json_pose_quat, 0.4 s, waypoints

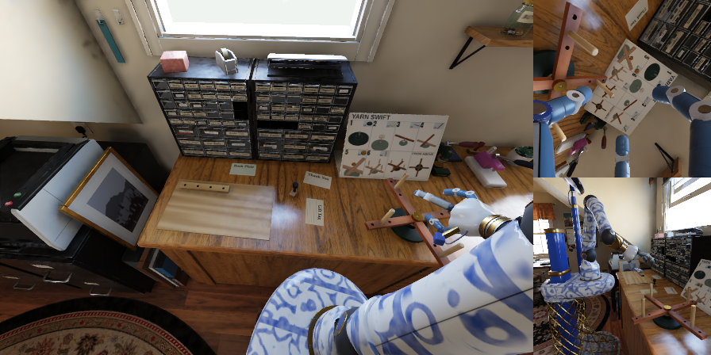R 436 -198 291, 75 26 -60, 58 18 80, 80, tips 0 -48 147, 42 24 147, -41 24 146. Base. Camera 13 171 785, 61 16 -78, 26 -97 0
{"arm": {"position": [0.436, -0.198, 0.291], "rotation": [0.256, 0.526, 0.725, 0.365], "gripper": 0.080, "thumb": [0.000, -0.048, 0.147], "index": [0.042, 0.024, 0.147], "middle": [-0.041, 0.024, 0.146]}, "base": [0.000, 0.000, 0.000]}

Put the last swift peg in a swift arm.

{"arm": {"position": [0.436, -0.199, 0.295], "rotation": [0.256, 0.525, 0.724, 0.366], "middle": [-0.042, 0.024, 0.146]}}
